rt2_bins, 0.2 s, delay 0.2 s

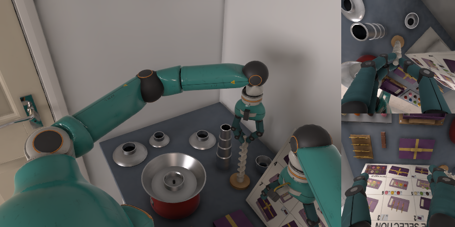R 493 -120 246, 0 0 -100, 0 100 0, 126, tips 0 -75 146, 12 74 147, -12 74 147. L 604 163 219, -1 0 -100, 52 -85 0, 2, tips 0 9 146, 12 -11 147, -12 -8 147. Base. Camera 48 -389 924, 37 70 -62, 86 -50 -5

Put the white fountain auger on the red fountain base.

0 128 128 128 128 128 128 0 128 128 128 128 128 128 128 128 128 128 128 135 128 128 128 255 128 128 128 128 128 128 128 128 128 128 128 128
